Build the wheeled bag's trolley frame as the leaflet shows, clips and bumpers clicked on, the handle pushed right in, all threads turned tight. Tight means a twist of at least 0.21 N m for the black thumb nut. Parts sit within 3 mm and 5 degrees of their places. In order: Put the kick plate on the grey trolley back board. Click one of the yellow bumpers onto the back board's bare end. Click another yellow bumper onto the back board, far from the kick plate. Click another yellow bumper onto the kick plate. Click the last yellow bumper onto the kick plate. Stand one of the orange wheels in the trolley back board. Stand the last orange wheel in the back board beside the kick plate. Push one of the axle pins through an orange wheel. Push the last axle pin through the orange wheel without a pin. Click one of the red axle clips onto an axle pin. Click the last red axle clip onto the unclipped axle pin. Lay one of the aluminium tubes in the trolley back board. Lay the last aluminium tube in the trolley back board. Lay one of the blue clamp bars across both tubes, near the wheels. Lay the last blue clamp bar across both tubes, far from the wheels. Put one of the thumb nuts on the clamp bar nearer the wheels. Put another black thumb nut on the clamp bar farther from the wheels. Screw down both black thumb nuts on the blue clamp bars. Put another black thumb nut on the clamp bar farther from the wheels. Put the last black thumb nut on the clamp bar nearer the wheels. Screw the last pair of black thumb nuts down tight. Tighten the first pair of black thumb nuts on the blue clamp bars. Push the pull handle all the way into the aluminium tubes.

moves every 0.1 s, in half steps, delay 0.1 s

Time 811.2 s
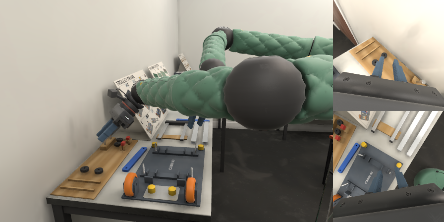C517 R519575454482593531588501548034e570498554 L435577437426561473465500594026e534518342

R522500633476548491500 L476506631494536540500
R522502631476548493500 L481508619495528530500
R520512627474550497500e591544614 L488514581499518518500
R517528615474552499500e593546604 L494522542500510510500
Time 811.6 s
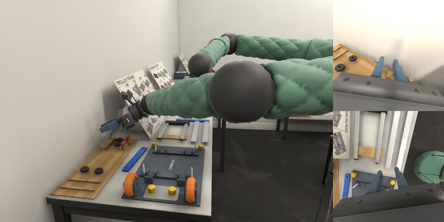C517 R524576481497598518599501515034e587504581 L429579463408538490489500599026e531522358

R514562579476544501500e567562571 L499518512
R508590538484532501500e534570537 L500508500
R502586510492518500500e509556512
R500562500496508500500
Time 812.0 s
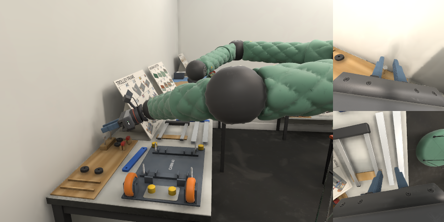C517 R526587499500600502599500484034e602515597 L429582469406534494494500600026e531525362

R500530498
R502510498
hold
hold
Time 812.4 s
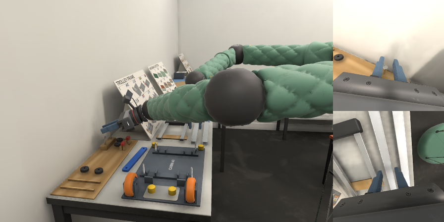C517 R526597500500600500598500480034e602519598 L428583469406534494494500600026e531525362

L500498498
hold
hold
hold
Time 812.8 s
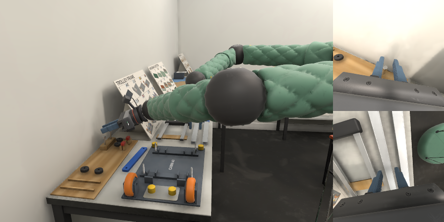C517 R526597500500600500598500481034e602519598 L428583469406534494494500600026e531525362

R502496496 L502496496
R502496494 L502496492
hold
hold
hold
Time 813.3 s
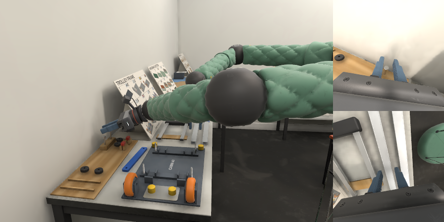C517 R526597499500600500598500481034e602519598 L428583469406534494494500600026e531525361

hold
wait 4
L502508498
L502518498
L502524498
